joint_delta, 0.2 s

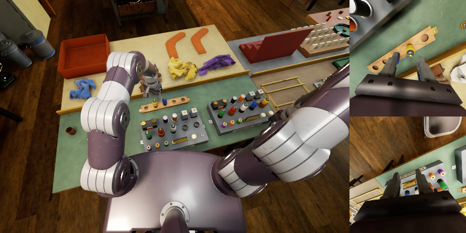R joints 52 12 33 106 0 28 -52, 269 -451 231, 1 -1 -100, -1 100 -1, 41. L joints -8 49 27 66 0 38 -20, 532 122 126, -1 0 -100, 47 88 0, 50. Torso joints 809. Base. Head 0 62. Camera 7 -1 866, 47 0 -88, 0 -100 0

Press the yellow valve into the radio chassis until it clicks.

L505506497493490500487500 B500500500 E500500
